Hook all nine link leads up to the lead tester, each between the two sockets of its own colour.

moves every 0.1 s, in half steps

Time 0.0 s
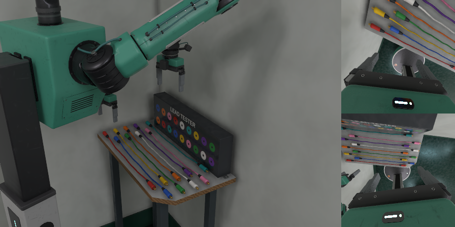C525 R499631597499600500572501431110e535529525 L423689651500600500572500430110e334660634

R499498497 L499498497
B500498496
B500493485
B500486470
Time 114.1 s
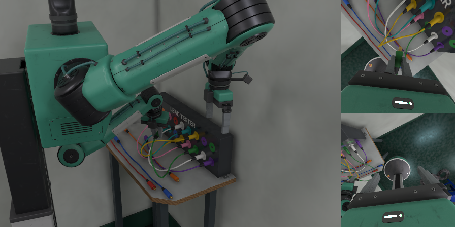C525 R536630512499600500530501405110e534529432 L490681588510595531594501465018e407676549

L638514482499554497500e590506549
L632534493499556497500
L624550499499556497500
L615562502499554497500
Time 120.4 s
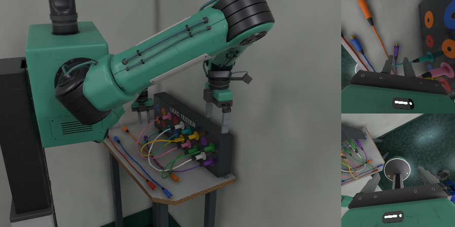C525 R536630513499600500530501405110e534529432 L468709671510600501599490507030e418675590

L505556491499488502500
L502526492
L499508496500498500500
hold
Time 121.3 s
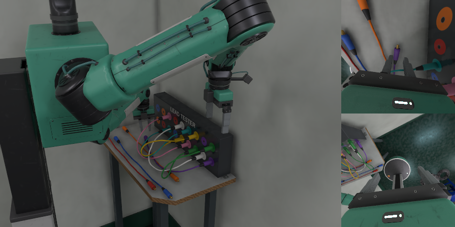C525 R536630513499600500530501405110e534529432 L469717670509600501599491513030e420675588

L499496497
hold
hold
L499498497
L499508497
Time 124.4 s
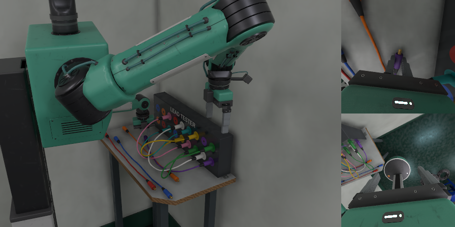C525 R536630513499600500530501405110e534529432 L468730670508600502599492514020e386660618

Le476444570
Le483442568
Le490440566
Le497438562
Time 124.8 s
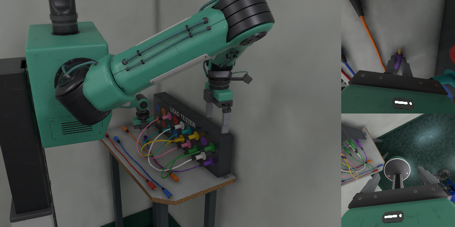C525 R536630513499600500530500405110e534529432 L468730670508600502599492514020e382648632

Le504438560
Le509440557
L501496498e515442553
Le521442548
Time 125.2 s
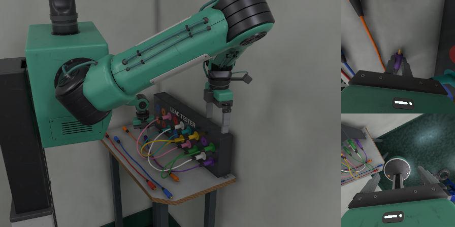C525 R536630513499600500530500405110e534529432 L469730670508600502599492514020e383635644

Le522444543
Le524452537
L489484501498502499500e511454531
L475470505500504500500e494450525
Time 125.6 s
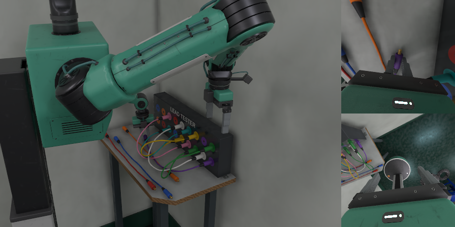C525 R536631513499600500530500405110e534529432 L468729670508600501599491514020e386623652

L454448492500508500500e471426527
L434426469500514500500
L428414442500518500500
L430414422499522502500
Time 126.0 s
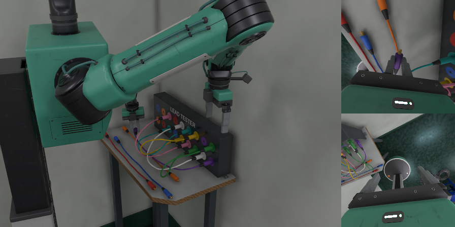C525 R536630513499600500530500405110e534529432 L454714662509600501600491503020e380601659

L439426401499526502500
L449440388499528502500
L461456377499530504500
L471466370501532504500
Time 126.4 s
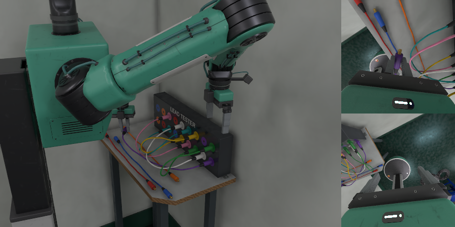C525 R536631513499600500530501405110e534529432 L444703639506600500598494483020e384579663

L491472367501532503500
L511476369499530502500
L532480372499528502500
L547482374499528502500
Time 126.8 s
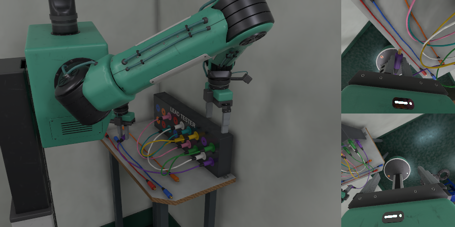C525 R536630513499600500530500405110e534529432 L448698612505600499592495462020e379595660

L562482381502528501500
L571482386502528501500
L586484399501530503500e578658436
L600484414501530503500e609632438
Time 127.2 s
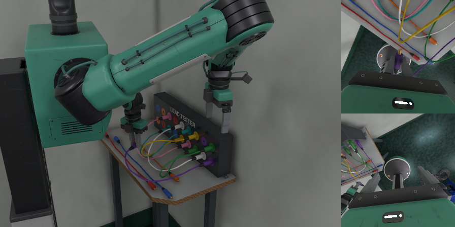C525 R536630513499600500530500405110e534529432 L462695592504600500584497445020e386632647

L615484446499528502500
L627486481499528502500
L629490515499526502500
L625492535502524501500
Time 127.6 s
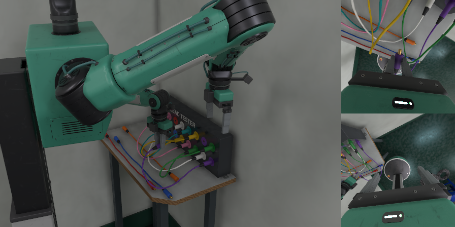C525 R536631513499600500530501405110e534529432 L492693587501600499569499428020e411646639

L620498544502522501500
L622504544500522500500e598486495
L619514541500522500500e596482494
L615520540503522499500
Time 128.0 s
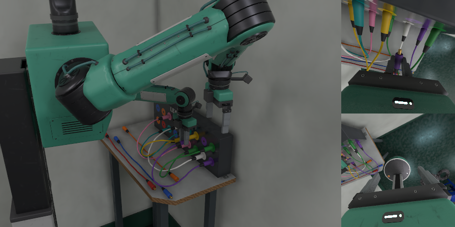C525 R536631513499600500530500405110e534529432 L518695597500600500556500417020e432645638

L589524530503518499500
L557522520500512500500
L524516510
L505506504
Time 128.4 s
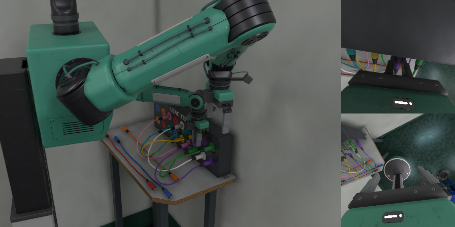C525 R536631513499600500530501405110e534529432 L529699601500600500549500413020e442644634

hold
hold
hold
hold
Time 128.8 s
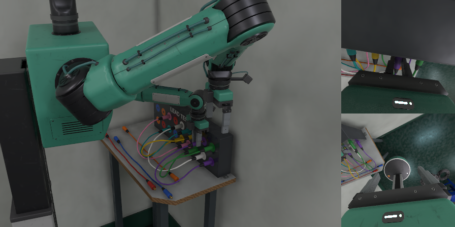C525 R536630513499600500530501405110e534529432 L529699601500600500550500413020e442644634

hold
L497500497
hold
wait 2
L499496502
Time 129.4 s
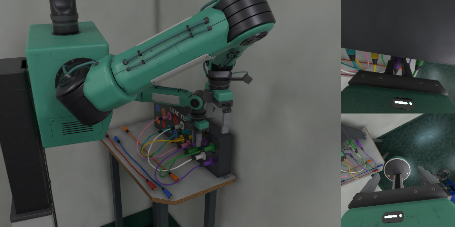C525 R536630513499600500530501405110e534529432 L529699601500600500550500413020e442644634

L503496503501502498500
L506498506
L512498508
L518496510
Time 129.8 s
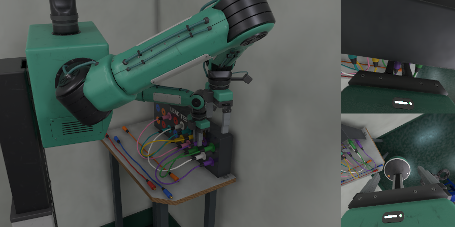C525 R536630513499600500530501405110e534529432 L531699603500600500549500413020e442644634

L520496510502500501500
L519496512
L519498512
L519498512
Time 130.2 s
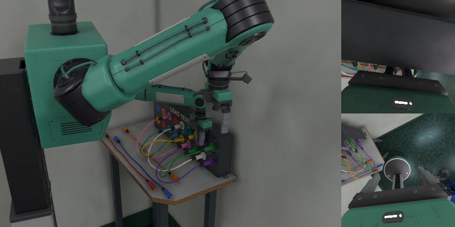C525 R535630512499600500530501405110e534529432 L533699604498600500549501413020e445643633

hold
L514498509
hold
hold
L507498504
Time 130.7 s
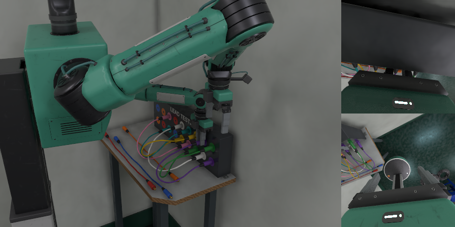C525 R536630512499600500530501405110e534529432 L534699604499600500549501413020e446643633

L503498503
L500498500
L496498499
hold
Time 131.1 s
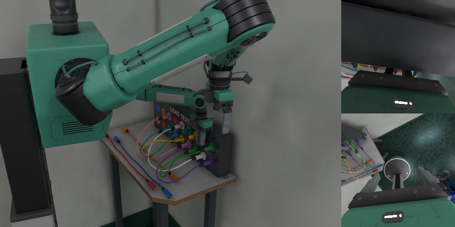C525 R536631513499600500530501405110e534529432 L534699604500600501549501413020e445643633

hold
hold
hold
L497496497
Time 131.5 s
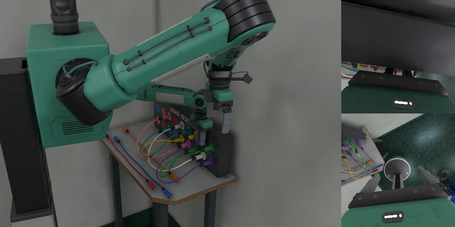C525 R536630513499600500530501405110e534529432 L534699604500600501549501413020e445643633

Le496524478
Le490548453
Le489560436
Le492560426
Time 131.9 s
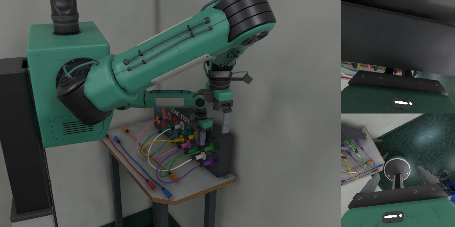C525 R536631513499600500530501405110e534529432 L534699604500600501549501413020e443652626

Le495556423
Le498550418
Le503544415
Le506540412
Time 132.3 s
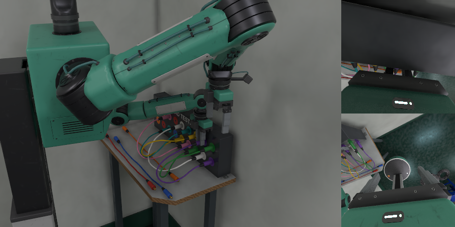C525 R536630513499600500530501405110e534528432 L534699604501600501549501413020e441662609

Le511534411
Le516528409
Le518522407
L495498496e520514416
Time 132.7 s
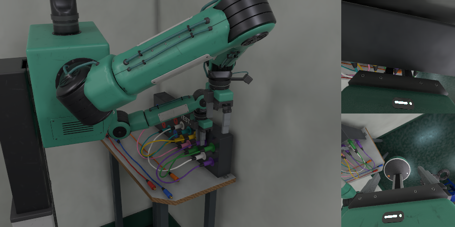C525 R536631513499600500530501405110e534529432 L534699604501600501549501413020e444669590

Le514506450
hold
hold
hold
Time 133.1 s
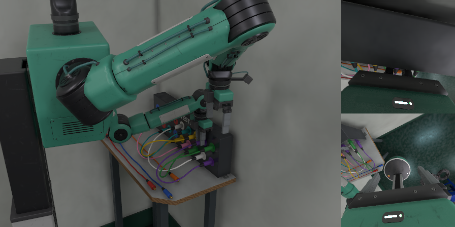C525 R536631513499600500530501405110e534529432 L534699604501600501549501413020e445670584

L495498496500500500510
hold
hold
hold
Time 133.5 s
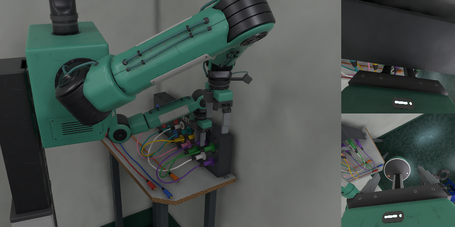C525 R536630512499600500530501405110e534529432 L533699604501600501549501413030e444670584

L497490497
L492472491497502501500
L485460489
L478460495500498500500
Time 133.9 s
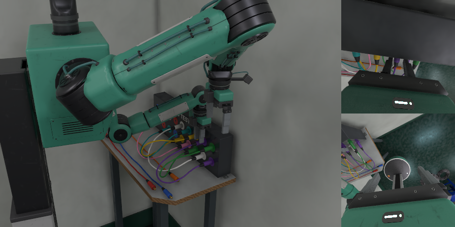C525 R536631512499600500530501405110e534529432 L531693602500600500548500412030e445670584

L472468502503494499500
L479468508503492497500e483496549
L476470509503492499500e469478618
L469474511502492501500e469474618
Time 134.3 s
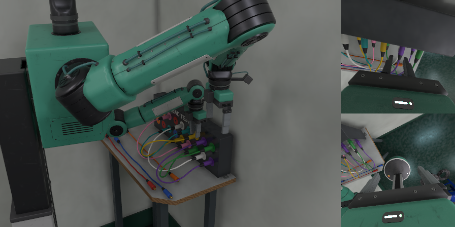C525 R536630512499600500530501405110e534529432 L526687603501600503553502415030e440669595

L445482529504482501500e452484581
L414490555509466499500e422494562
L391498573512456495500e397500549
L385504579514454496500
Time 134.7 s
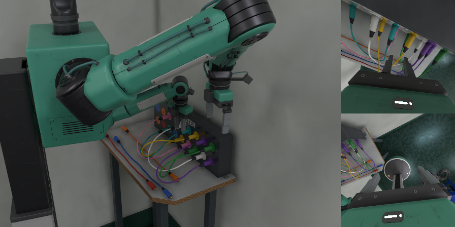C525 R536631513499600500530501405110e534529432 L508686615502599510573505431030e423667609

L388508583514454496500
L390512583514454496500
L392514584513456498500
L392514584513456498500
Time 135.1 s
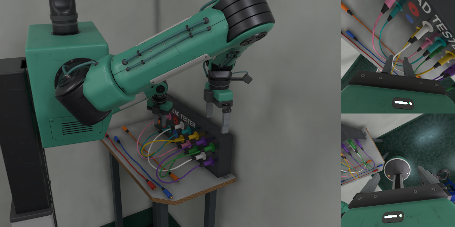C525 R536630513499600500530501405110e534529432 L485689633500598519591508460030e401667610

L394512586515454498500
L395512589516454497500
L400518592516456497500
L408528599513456498500
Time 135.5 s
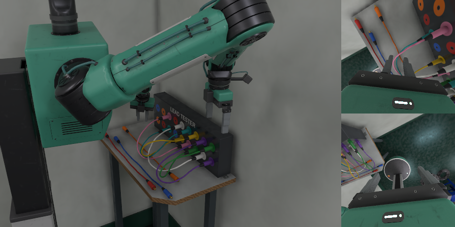C525 R536630513499600500530501405110e534529432 L466691650495596528599508488030e383665607

L422540603513458498500e469492492
L433550607513460498500e484494497
L439558607513460498500e499500502
L444560606514460496500e513504504
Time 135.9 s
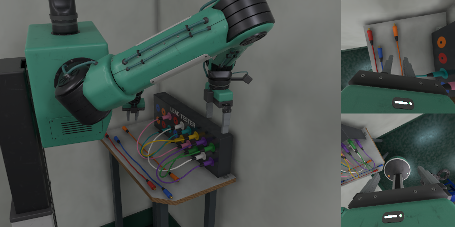C525 R536631513499600500530501405110e534529432 L451702673488594533598506520030e378664606

L446560605514462496500e522504511
L450558602511464497500e530500518
L457546583509472499500
L471532558507480498500
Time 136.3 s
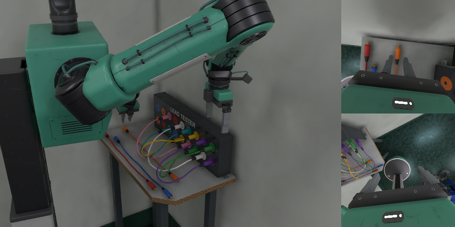C525 R536630513499600500530501405110e534529432 L439714695480591536589501546030e383664609

L486518531504488499500
L497504510503496499500
L500498500
hold
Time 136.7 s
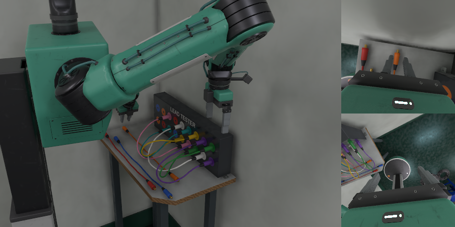C525 R536631513499600500530501405110e534529432 L438716698479591537587500549030e385664610

hold
hold
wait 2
L501496496
hold
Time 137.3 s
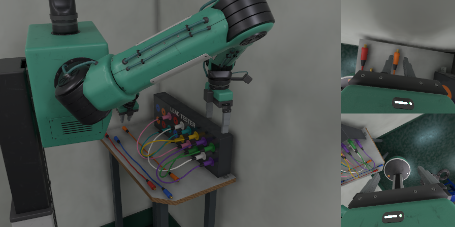C525 R536630513499600500530500405110e534529432 L439716698480591537587500549030e385664610

hold
L499502497
L497518497
L497536495
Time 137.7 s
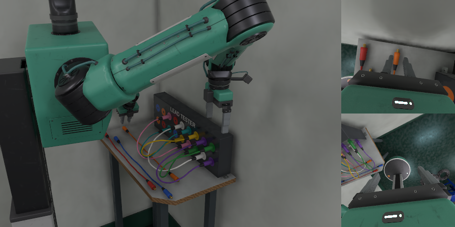C525 R536630513499600500530501405110e534529432 L438719698480591537587500549030e385664610

L498548493
L498552493
L499544496500500500500
L499528497
